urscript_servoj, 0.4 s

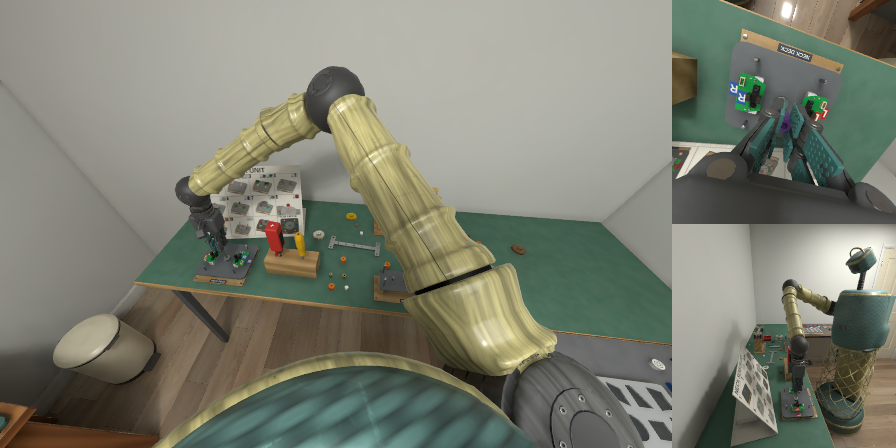R joints 112 4 49 85 -59 -54 94, 783 129 115, 2 4 -100, 52 85 4, 10. Torso joints 672. Base. Head -24 44. Camera 125 -34 725, 66 -30 -69, -41 -91 0
servoj([1.9568, 0.0715, 0.8568, 1.4751, -1.0334, -0.9472, 1.6422])
rq_move(232)
set_torso([0.672])
set_base([0.000, 0.000, 0.0000])
set_head([-0.4258, 0.7657])

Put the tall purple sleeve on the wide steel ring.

servoj([1.9526, 0.0509, 0.8530, 1.4472, -1.0118, -0.9962, 1.6287])
rq_move(254)
